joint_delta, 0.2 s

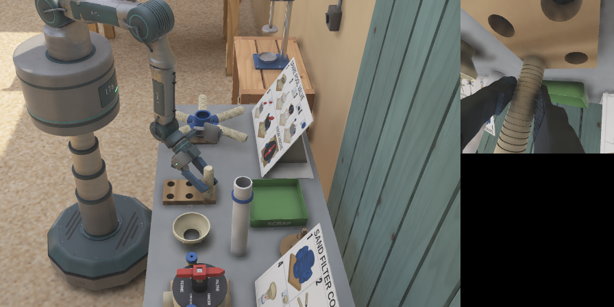R joints 22 76 107 1 -59 0, 619 -241 72, 77 -33 -55, 39 92 0, 32. Torso joints 398. Base. Camera 899 -1351 1192, -15 74 -65, 97 22 3

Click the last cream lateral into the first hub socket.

R500498501500501500490 B500500500
